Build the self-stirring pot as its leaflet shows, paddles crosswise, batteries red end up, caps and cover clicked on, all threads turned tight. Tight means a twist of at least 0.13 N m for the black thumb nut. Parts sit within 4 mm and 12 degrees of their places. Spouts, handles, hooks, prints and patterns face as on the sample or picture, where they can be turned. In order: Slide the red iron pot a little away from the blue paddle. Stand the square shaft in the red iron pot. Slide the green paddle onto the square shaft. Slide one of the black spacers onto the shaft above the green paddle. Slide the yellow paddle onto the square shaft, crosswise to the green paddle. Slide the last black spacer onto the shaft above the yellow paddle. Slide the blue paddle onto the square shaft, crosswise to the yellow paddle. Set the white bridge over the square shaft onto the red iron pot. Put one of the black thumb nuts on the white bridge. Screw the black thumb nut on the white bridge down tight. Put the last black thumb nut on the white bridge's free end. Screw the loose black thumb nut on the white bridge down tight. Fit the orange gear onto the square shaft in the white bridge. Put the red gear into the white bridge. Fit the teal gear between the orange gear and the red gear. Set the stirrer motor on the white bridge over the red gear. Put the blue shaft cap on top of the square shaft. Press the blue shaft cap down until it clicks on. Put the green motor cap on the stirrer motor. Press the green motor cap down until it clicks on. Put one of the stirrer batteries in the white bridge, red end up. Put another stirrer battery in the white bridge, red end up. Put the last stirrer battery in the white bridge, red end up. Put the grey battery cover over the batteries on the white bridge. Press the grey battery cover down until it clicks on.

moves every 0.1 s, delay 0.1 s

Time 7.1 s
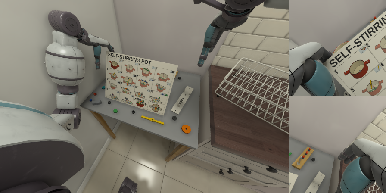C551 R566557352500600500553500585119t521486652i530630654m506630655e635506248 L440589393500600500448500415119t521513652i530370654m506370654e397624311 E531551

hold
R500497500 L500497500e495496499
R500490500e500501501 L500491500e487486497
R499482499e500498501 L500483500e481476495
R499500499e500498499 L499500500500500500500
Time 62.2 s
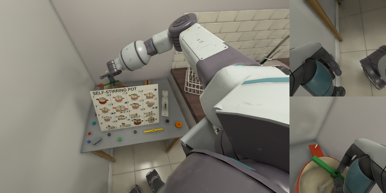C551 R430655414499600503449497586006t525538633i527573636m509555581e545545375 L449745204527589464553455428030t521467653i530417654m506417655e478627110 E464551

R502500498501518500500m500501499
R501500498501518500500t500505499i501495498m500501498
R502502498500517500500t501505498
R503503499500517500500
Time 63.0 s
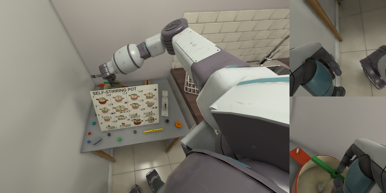C551 R432656413498600504496496600006t525538633i527573636m509556579e537549374 L449745204527589463553455428030t521467653i530417654m506417655e478627110 E464551

R500507499500511499500
R500511501501506500500t501505498i501496498e489506498
R500517501t500503499i500497499e492507498
R500523500500498500500m500500501e494511498
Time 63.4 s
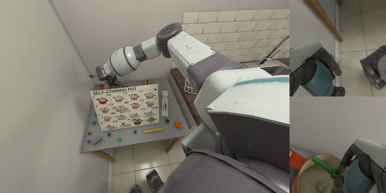C551 R432659413499600504514496599006t525538633i527573635m509556579e532553374 L449745204527589464553455428030t521467653i530417654m506417655e478627111 E464551

R500530500500495499500m500499502e497516498
R500534501500493500500e498518498
R500535500500492500500e498518498
R500528501500494501500t501504499i501496498e499514498
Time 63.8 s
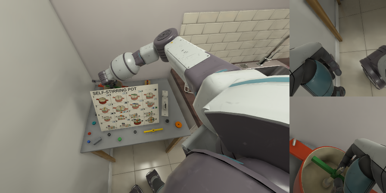C551 R432671413499600504508496600006t525538633i527573636m509555581e529559373 L449745204527589463553455428030t521467653i530417654m506417655e478627110 E464551

R500520500500496501500t501505498i501495497m500501499e498510498
R501513500t501504499i501496498e499507498
Ri500497499
Rm500500501
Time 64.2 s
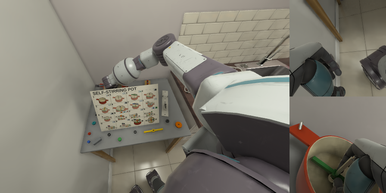C551 R432680413499600504502496600006t525538633i527573635m509556580e529563372 L449745204527589464553455428030t521467653i530417654m506417655e478627110 E464551

R500501500
hold
Rt500502499i500498499
Rt500501500i500499500
R500500500t500499500i500501500m500500499
hold
Rt500499500i500501500
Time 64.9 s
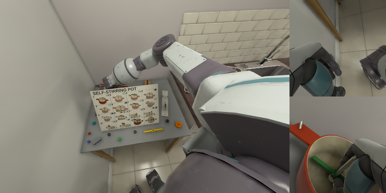C551 R432680413498600504502496600007t525537634i527574636m509556581e529563372 L449745204527589464553455428030t521467653i530417654m506417655e478627111 E464551

Rt500499500i500501500
Rt500496500i499504500
Rt500495500i499507500m500499505
R500497500t500499500i500504500m500500507
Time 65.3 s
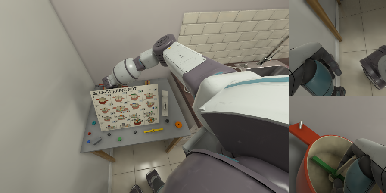C551 R432680413498600504502496600011t524535634i526576636m509556580e529563372 L449745204527589464553455428030t521467653i530417654m506417655e478627110 E464551

R500489500t500498500i500504500m500500507
R500479501i500503500m500500507
R500467500t500499500m500499505e508480504
R500457499t500501500m500499504e510474505
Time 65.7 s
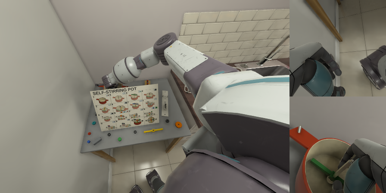C551 R432676413498600504502496600017t524531634i526582636m509555589e530561372 L449745204527589464553455428030t521467653i530417654m506417655e478627110 E464551

R501449497e513469505 L500500500
R506448493e518469505
R512448485e523469504
R518451478500499499500e528471503
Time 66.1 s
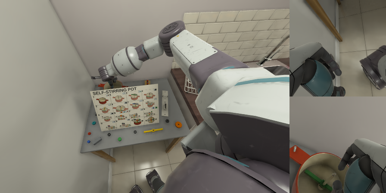C551 R433656412498600504502496600016t524532634i526583636m509554593e536549374 L449745204527589464553455428030t521467653i530417654m506417655e478627110 E464551

R520452475500498499500e530471501
R520453474499495499500e532472500
R519453473499491499500e536472498
R518456470499487499500e537474497
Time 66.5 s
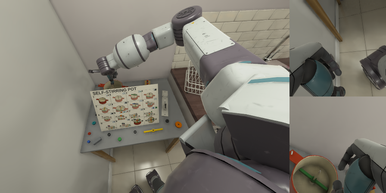C551 R440636402498600505498495600016t524532634i526583636m509554593e548537375 L449745205527589464553455428030t521467653i530417654m506417655e478627111 E464551

R515458465499484499500e536476496
R512464459499483499500e531480495
R508470455499482500500e526484495
R504475453499481500500e521487495
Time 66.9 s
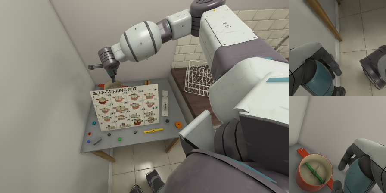C551 R447619388498600504478495597016t524532634i526583636m509554593e563528373 L449745204527589463553455428030t521467653i530417654m506417655e478627110 E464551

R501483453499480499500e515491496
R499484454499480499500e510491496
R498487455499481500500e507492497
R498490455499481500500e505494498
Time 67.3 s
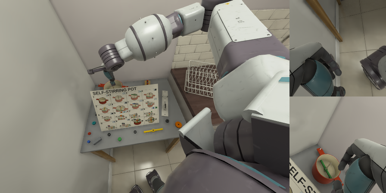C551 R447610369497600504452495588016t524532634i526583636m509554593e569523371 L449745205527589464553455428030t521467653i530417654m506417655e477627111 E464551

R498493455499481500500e502496498
R496497455499481500500e499498499
R496508457499481500500e495503501
R495519460499481500500e492509503
